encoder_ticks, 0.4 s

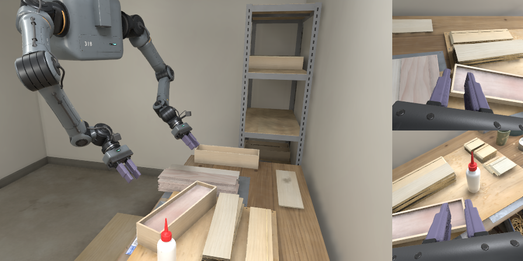R joints 60 32 -145 101 53 -67 -87, 416 -200 281, 78 -5 -63, -10 -99 -4, 27. L joints 5 46 -67 102 34 -38 -133, 427 218 276, 77 -4 -64, -5 -100 0, 27. Torso joints 786. Base. Camera 1068 -878 731, -48 83 -29, 86 50 1
2736,2415,397,3202,2649,1281,1057,27,2105,2566,1289,3212,2435,1613,530,27,786,0,0,2048

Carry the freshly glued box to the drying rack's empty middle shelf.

2726,2408,382,3196,2679,1287,1008,27,2106,2558,1285,3205,2447,1619,520,27,787,0,0,2048
